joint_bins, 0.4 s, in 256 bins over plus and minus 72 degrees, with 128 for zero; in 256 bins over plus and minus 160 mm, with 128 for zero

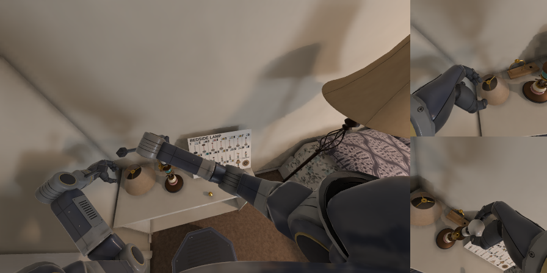R joints -19 43 -40 81 -3 -93 54, 492 107 379, -1 0 -100, 100 4 -1, 38, tips 14 18 124, 24 72 125, 6 72 125, -10 43 56, -22 42 51. L joints 17 10 16 103 20 -82 -16, 462 328 323, 4 -20 -98, -98 -17 0, 44, tips 15 -17 124, 24 -76 126, 6 -77 126, -10 -40 66, -21 -39 59. Torso joints 805. Base. Camera 109 -16 922, 62 -15 -77, -23 -97 0

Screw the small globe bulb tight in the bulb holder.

114 137 132 109 118 109 167 62 128 128 128 128 128 128 128 128 128 128 128 128 128 128 128 128 128 128 128 128 128 128 118 128 128 128 128 128 128 128 128 128 128 128 128 128 128 128 128 128 128 128
